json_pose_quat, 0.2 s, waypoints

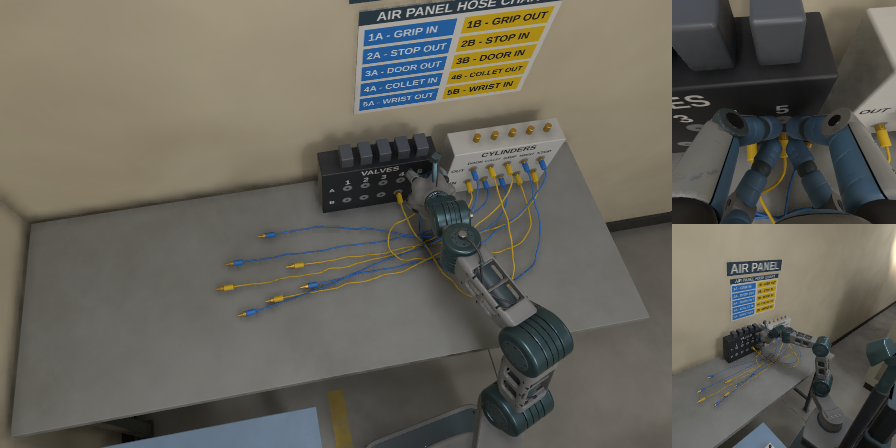R 736 -101 133, 71 -19 -68, -64 -56 -52, 13, tips 0 -16 158, 16 0 157, 0 16 157, -16 0 158. Base. Camera 176 331 1226, 43 -16 -89, -33 -94 1
{"arm": {"position": [0.736, -0.101, 0.133], "rotation": [0.104, -0.793, 0.457, -0.389], "gripper": 0.013, "thumb": [0.000, -0.016, 0.158], "index": [0.016, 0.000, 0.157], "middle": [0.000, 0.016, 0.157], "ring": [-0.016, 0.000, 0.158]}, "base": [0.000, 0.000, 0.000]}

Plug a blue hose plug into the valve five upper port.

{"arm": {"position": [0.735, -0.101, 0.133], "thumb": [0.000, -0.015, 0.158], "index": [0.016, 0.000, 0.158]}}
